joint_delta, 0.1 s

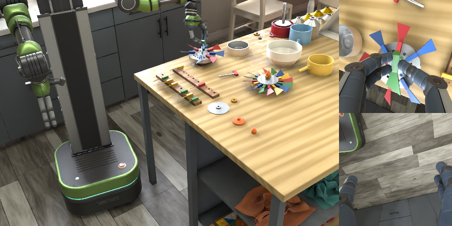R joints -4 55 20 3 -115 5, 659 -171 1046, 0 0 -100, 100 0 0, 126, tips 0 -75 146, 12 74 147, -12 74 147. L joints 88 6 86 20 -107 17, 156 661 954, 15 38 -91, 31 -89 -32, 7, tips 0 12 145, 12 -12 147, -12 -12 146. Torso joints 837. Base. Camera 1911 -129 1810, -78 26 -56, 35 93 -6

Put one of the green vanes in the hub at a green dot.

R500500499500500500500 L561535455374479263493t500493497i500508497m500508497 B500500500
